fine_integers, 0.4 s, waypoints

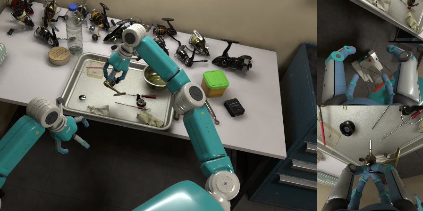R 672 -199 126, 10 37 -92, -71 68 20, 2, tips 0 -10 120, 11 0 121, 0 6 120, -5 0 121. L 503 34 115, 0 -40 -92, 31 -87 38, 92, tips 0 55 124, 50 0 123, 0 -50 123, -50 0 123. Camera -105 295 1097, 45 -46 -77, -58 -80 13
67167,-19916,12587,-10874,26569,4573,182,0,-961,12047,1069,0,12075,0,561,11979,-526,0,12070,50342,3370,11543,26980,4222,-888,9201,0,5493,12355,5049,0,12349,0,-5048,12349,-5050,0,12348

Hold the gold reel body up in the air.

65168,-20239,15230,-13340,23485,6861,0,0,651,10916,-1610,0,10073,0,-1821,10001,2046,0,9887,52328,-573,12827,22328,7140,-3152,6818,0,4242,12357,3931,0,12353,0,-3930,12354,-3933,0,12352
